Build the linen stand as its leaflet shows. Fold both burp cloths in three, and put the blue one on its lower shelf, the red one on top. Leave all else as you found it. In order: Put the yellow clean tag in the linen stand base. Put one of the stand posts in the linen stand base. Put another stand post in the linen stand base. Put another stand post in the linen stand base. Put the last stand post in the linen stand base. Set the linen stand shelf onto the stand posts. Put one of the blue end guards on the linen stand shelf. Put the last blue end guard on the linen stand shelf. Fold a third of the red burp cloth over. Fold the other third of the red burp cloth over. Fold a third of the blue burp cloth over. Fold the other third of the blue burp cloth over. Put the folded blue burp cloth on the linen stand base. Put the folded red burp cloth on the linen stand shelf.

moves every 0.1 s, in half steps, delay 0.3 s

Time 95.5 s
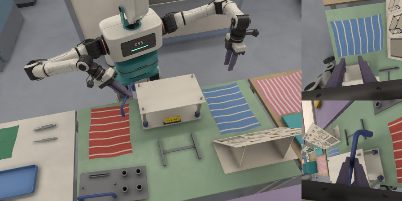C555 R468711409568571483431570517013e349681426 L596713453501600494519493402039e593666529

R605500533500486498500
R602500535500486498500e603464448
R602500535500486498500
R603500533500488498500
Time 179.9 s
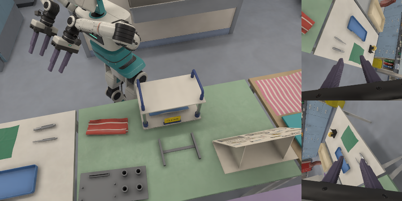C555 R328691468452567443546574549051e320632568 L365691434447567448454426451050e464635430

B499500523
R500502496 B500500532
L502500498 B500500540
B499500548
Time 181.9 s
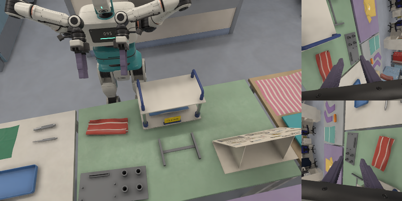C555 R413690421511567426493574567051e334631479 L463691426503567426507426433050e533635501

L498500500 B499500539
R498500500 B499500531
B499500523
B499500514
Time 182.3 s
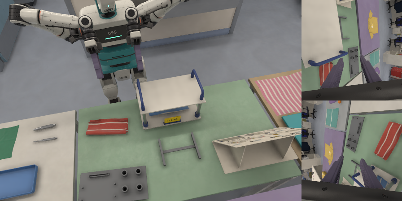C555 R432690421522567429483574565051e344631466 L481691434515567427517426435050e537635518

R498500500 L498500498
hold
R498500500
hold
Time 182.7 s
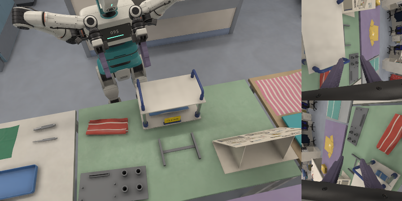C555 R439690422527567431479574563051e347632463 L487691438520567428521426437050e538635523

hold
R475510493508504501500 L478508485508504501500
R445520485516508502500 L451518470516508500500
R418530476524512501500 L427528455522512501500
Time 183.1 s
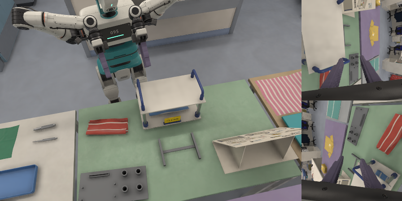C555 R439690422527567431479574563051e347632463 L486691438520567428521426436050e538635523

R405534474528516502500e431546501 L414532447526514501500
R400534475530518502500e435548506 L412534447528516502500
R400536475530518504500e439550506 L412536449528516502500
R404548476532516504500e449552504 L414542449528516502500
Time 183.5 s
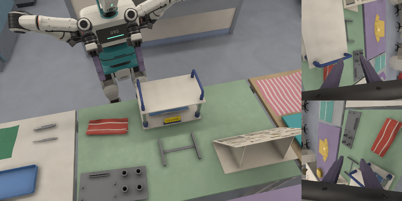C555 R425695418521576439483565574051e334640462 L475695430515576437517435426050e527635508

R412560479530514504500e460550501 L419552452528514503500
R426574483528512503500e470546496 L431570457528512503500
R443586489526510505500 L446586467526512503500
R462598495524508505500 L464598479522508505500
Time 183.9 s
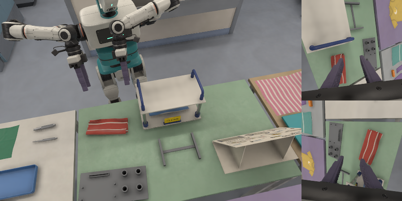C555 R404705412513589456492545589051e322652463 L455704418508589455508454411050e509642490

R480604498520504504500e497546475 L479606489518504504500
R490606501516502504500 L490610497516502504500
R496606503514500504500e508544471 L498610502514500502500
R500606504514500502500 L501608504514500502500
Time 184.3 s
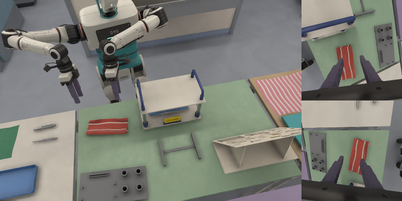C555 R393725410508596474497526596051e319662459 L444724412503596473503473404050e499656478

R501608504514500502500 L500610504514500504500
R500606504514500502500e516544472 L500610504514500504500
R500602504512500501500 L500606504514500504500
R500586504510500501500 L500590504510500501500
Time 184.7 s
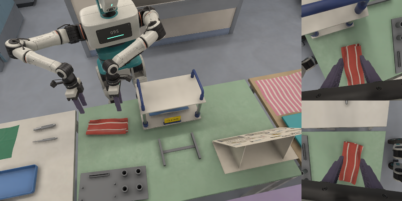C555 R392749411505599485497515599051e322670452 L443748413501599485503485401050e497671473

R500566504508500501500 L500568502508500501500
R500534502504500500500 L500536502
R500510500
hold
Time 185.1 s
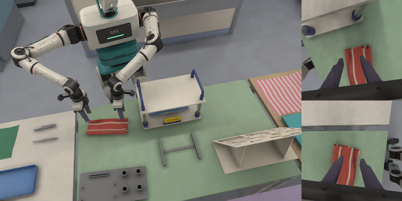C555 R392770412503600495497505600051e327678447 L443770413499600494503494400050e493684470

hold
R501518494500500500497 L499520496500500500497
R501536490 L497538492500502500497
R502544496 L498546498
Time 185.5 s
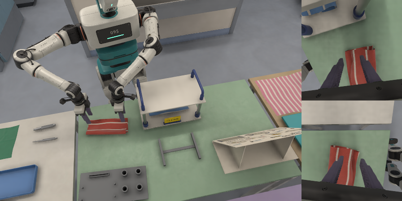C555 R392773412503600496497504600051e327679447 L443773414498600495503495400050e493685470

R501542506 L500542504500500500500
R501534508 L499534508
R499526506e498522500 L499526506
R500522504 L500520502e494504499
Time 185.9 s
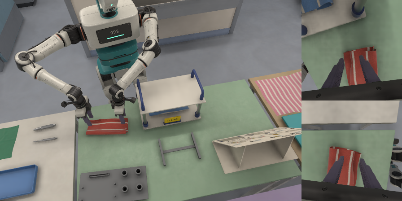C555 R392781411503600496497504600048e329682445 L443781413498600496503496400047e491691470

R500518502 L500518502
R500510500 L500510502
R500506500500502500490 L500508500500500500489
R499506494 L500508496
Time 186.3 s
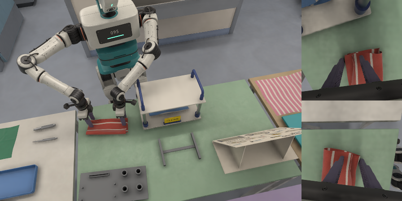C555 R392786412503600496497504600048e329685444 L443786414498600496503496400047e490693470

R499506490500500500490 L501508492500500500477
R500506488498500500500 L501508490500500500500
R499506490498500500490 L501508490498500500490
R500506488496500500490 L501508488496500501490
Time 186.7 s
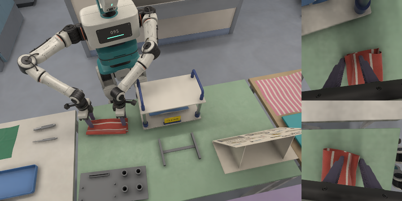C555 R392787411503600495497505600042e330685444 L443786413498600494503494400027e490693470

R497506490494500499490 L501508490494500501493
R497506492492500499490 L503508490492500499493
R496506498492500501491 L503508494492500499500
R496506498496500501491
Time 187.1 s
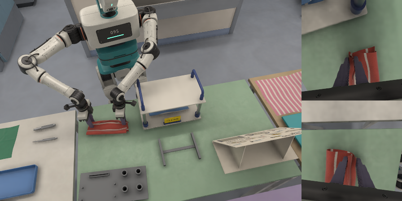C555 R392786409504600491497509600019e330685444 L443786411498600491503491400009e490693470

hold
hold
hold
R497486492500502500500 L503488490498500500500
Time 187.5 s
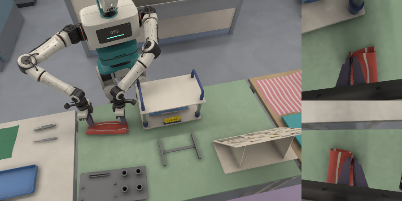C555 R392786408504599487497514599009e329685445 L443786410498599487503487401008e491691470

R498466484498502500500 L504468480496500501500
R499448474494500499495 L504450470494500501495
R500442466492500501500 L503442464494500501500
R501450462492500501500 L499450462492500501500
